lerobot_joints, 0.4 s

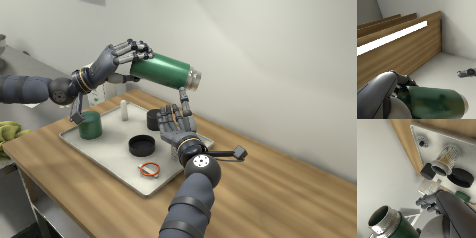R joints 29 1 -36 76 102 -37 102, 587 152 198, 25 71 65, 19 62 -76, 94, tips 15 -7 124, 21 101 126, 4 102 125, -12 102 122, -27 97 106. L joints 4 61 -23 115 59 29 -33, 550 246 267, 96 -24 -12, 0 45 -89, 64, tips 15 -11 125, 21 -91 127, 3 -90 125, -12 -86 122, -27 -85 110. Torso joints 679. Base. Camera 207 -353 533, 52 68 -52, 80 -60 2
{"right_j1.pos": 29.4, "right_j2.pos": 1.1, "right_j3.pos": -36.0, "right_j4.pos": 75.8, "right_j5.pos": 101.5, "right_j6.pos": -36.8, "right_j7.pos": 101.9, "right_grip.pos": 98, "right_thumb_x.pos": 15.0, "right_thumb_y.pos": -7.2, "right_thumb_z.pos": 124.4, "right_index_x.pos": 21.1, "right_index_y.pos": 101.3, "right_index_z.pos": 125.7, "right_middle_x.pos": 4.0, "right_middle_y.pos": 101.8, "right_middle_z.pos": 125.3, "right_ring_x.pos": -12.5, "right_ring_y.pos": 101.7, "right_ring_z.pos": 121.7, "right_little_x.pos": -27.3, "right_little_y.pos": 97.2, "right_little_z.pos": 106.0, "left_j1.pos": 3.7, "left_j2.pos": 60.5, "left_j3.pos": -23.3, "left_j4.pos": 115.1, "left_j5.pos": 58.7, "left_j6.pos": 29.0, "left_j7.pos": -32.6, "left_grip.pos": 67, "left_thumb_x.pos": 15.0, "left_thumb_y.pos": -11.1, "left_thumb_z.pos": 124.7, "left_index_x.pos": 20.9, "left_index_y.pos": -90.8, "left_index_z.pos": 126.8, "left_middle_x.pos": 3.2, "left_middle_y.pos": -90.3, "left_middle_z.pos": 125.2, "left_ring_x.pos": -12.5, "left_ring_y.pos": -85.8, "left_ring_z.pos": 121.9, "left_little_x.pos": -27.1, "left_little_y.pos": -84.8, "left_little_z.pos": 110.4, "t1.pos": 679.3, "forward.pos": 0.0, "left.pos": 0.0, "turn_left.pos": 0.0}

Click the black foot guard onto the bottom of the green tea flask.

{"right_j1.pos": 33.5, "right_j2.pos": -0.9, "right_j3.pos": -39.5, "right_j4.pos": 75.9, "right_j5.pos": 95.9, "right_j6.pos": -31.8, "right_j7.pos": 111.1, "right_grip.pos": 82, "right_thumb_x.pos": 15.0, "right_thumb_y.pos": 1.9, "right_thumb_z.pos": 124.4, "right_index_x.pos": 21.0, "right_index_y.pos": 95.1, "right_index_z.pos": 125.8, "right_middle_x.pos": 4.0, "right_middle_y.pos": 93.0, "right_middle_z.pos": 125.3, "right_ring_x.pos": -12.5, "right_ring_y.pos": 92.8, "right_ring_z.pos": 121.6, "right_little_x.pos": -27.9, "right_little_y.pos": 88.7, "right_little_z.pos": 109.6, "left_j1.pos": 3.7, "left_j2.pos": 60.3, "left_j3.pos": -23.5, "left_j4.pos": 114.8, "left_j5.pos": 58.6, "left_j6.pos": 29.6, "left_j7.pos": -32.2, "left_grip.pos": 52, "left_thumb_x.pos": 17.0, "left_thumb_y.pos": -60.4, "left_thumb_z.pos": 108.7, "left_index_x.pos": 19.9, "left_index_y.pos": -66.1, "left_index_z.pos": 125.7, "left_middle_x.pos": 4.4, "left_middle_y.pos": -65.1, "left_middle_z.pos": 120.4, "left_ring_x.pos": -11.8, "left_ring_y.pos": -80.6, "left_ring_z.pos": 121.7, "left_little_x.pos": -27.8, "left_little_y.pos": -87.6, "left_little_z.pos": 109.0, "t1.pos": 679.4, "forward.pos": -0.3, "left.pos": 0.0, "turn_left.pos": 0.0}
